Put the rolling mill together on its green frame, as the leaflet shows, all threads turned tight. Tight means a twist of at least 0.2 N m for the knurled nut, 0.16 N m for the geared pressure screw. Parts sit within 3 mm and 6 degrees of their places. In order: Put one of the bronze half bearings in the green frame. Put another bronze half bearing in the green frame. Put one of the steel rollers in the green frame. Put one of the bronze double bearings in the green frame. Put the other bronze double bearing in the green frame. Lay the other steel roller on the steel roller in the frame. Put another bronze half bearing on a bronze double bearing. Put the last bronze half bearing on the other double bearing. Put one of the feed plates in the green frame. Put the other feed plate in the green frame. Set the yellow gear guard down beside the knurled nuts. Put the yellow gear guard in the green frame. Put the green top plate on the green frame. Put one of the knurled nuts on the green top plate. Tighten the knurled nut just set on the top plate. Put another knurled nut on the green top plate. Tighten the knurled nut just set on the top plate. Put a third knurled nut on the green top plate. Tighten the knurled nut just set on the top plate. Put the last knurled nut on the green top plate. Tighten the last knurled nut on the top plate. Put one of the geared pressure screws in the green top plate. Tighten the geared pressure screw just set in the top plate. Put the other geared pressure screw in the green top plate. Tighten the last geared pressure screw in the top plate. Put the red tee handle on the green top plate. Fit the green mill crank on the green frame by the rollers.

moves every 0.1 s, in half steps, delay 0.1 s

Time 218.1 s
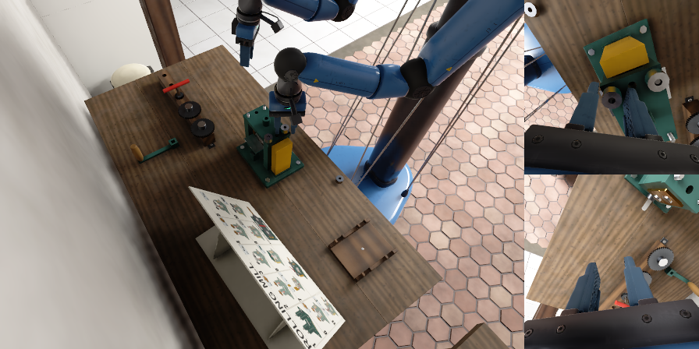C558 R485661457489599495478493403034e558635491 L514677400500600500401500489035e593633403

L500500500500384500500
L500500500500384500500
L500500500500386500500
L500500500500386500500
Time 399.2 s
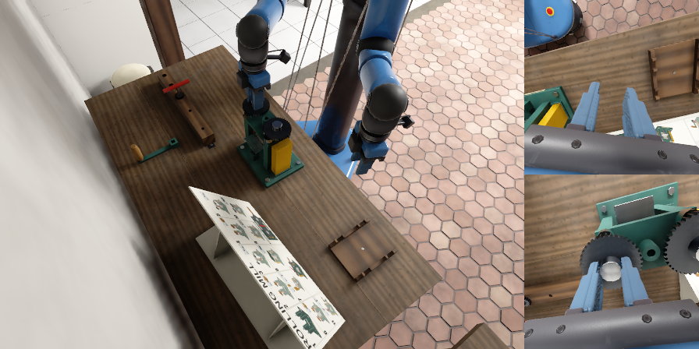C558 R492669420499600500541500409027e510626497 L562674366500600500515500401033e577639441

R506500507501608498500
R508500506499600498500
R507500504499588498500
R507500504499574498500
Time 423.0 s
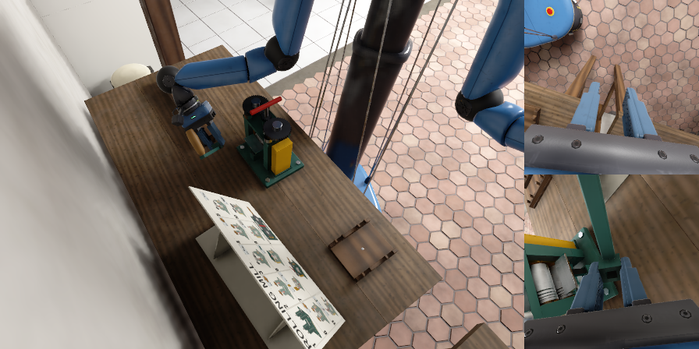C558 R464693398550575457414547480026e512639439 L660673320500600500569500428033e630639390

B482493458
R498498507496500501500 B477492446
R498498509 B473491438
B472490436
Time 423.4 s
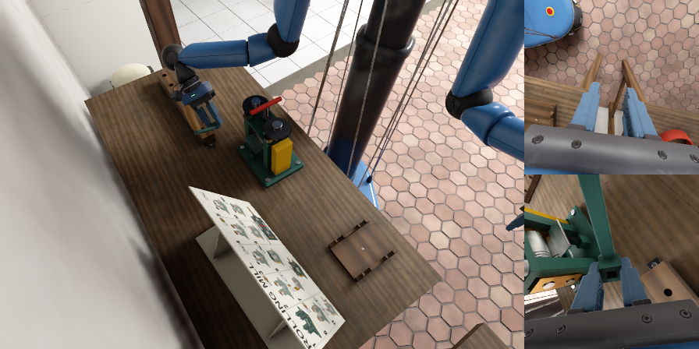C558 R460693423544575450412546492026e513639454 L644674318500600500559500419033e624639392

B475491441
B479493450
B485495464
B493498482
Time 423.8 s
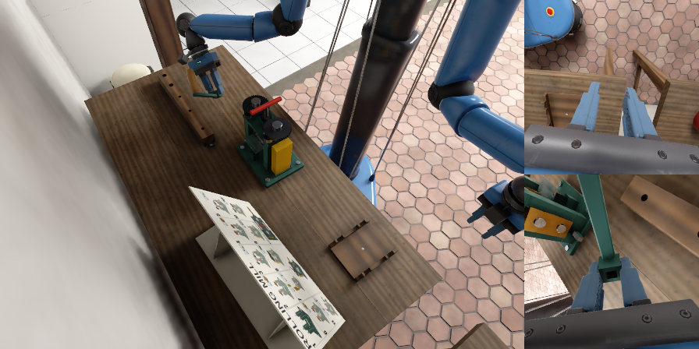C558 R459693456535575443412546507026e518639478 L623673322500600499544499410033e616639397

hold
hold
hold
hold
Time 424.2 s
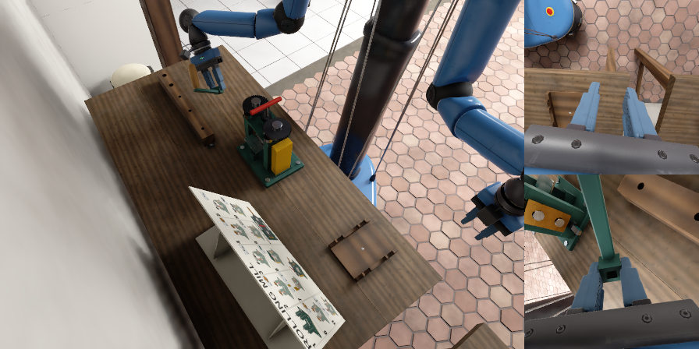C558 R460693458534575443412546509026e519639482 L621674321500600500543500409033e614639397

hold
hold
hold
hold
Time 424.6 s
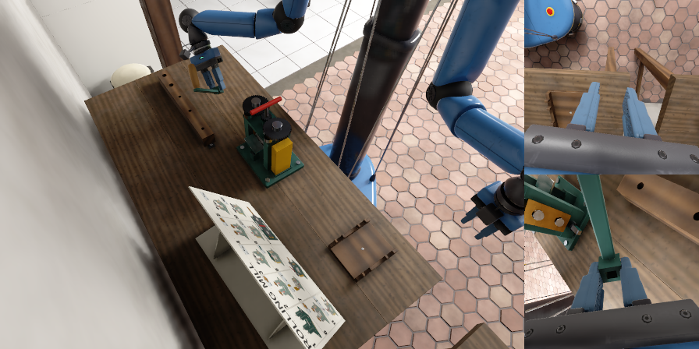C558 R460692459534575443412546509026e519639482 L621673322500600500543500410033e614639397

hold
R521514477481486506500
R544530456461470509500
R560540441446464515500
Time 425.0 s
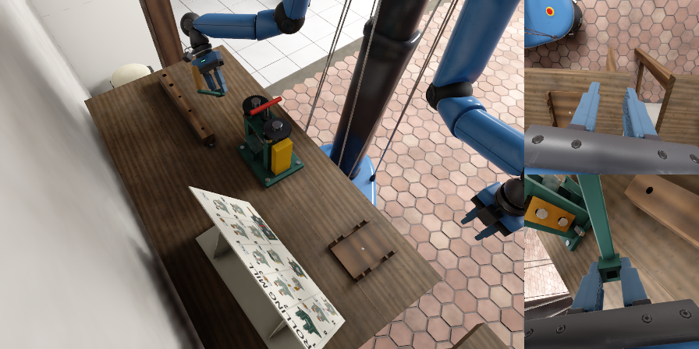C558 R463695455537570439410544497026e519639481 L621674321500600500543500410033e614639397

R567544435437462520500
R570546432431464522500
R566542433434470523500
R552534448445480520500
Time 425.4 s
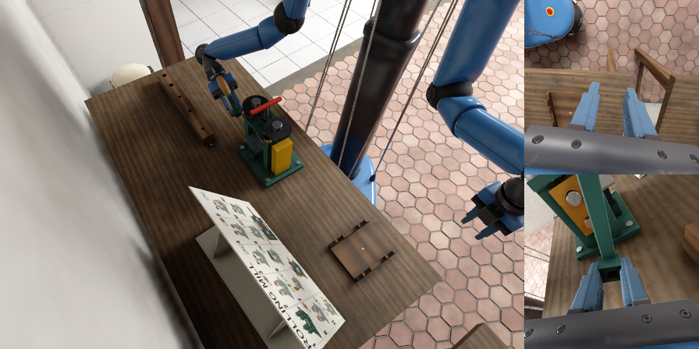C558 R478705441548543423412519456026e519639481 L621673321500600500543500410033e614639397

R538524464461488515500
R520512482479494508500
hold
hold
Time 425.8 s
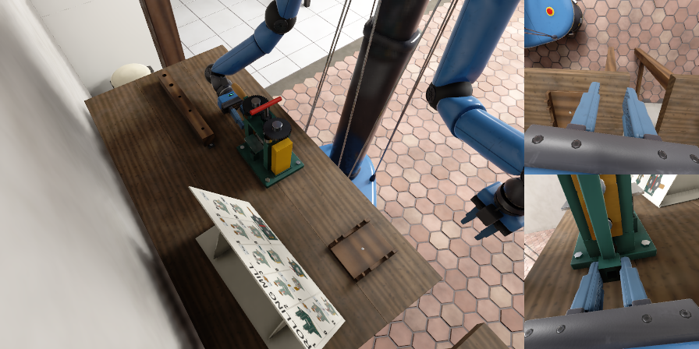C558 R485710434551528419416499446026e513638480 L621673321500600500543500410033e614639397

hold
hold
R503498495
R504498493
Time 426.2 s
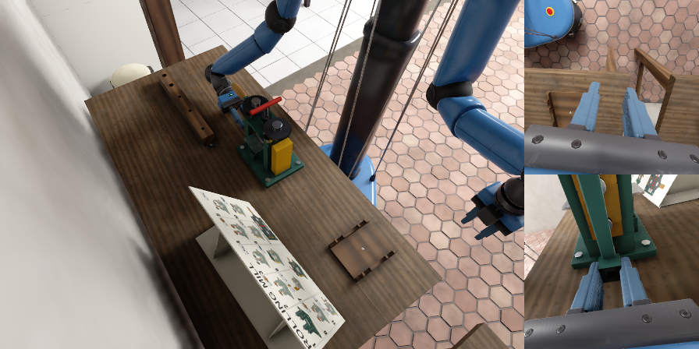C558 R485710434551528419416499446026e512638480 L621673321500600500543500410033e614639397

R506500492500498500500
R506500492
R505498490
R505498490
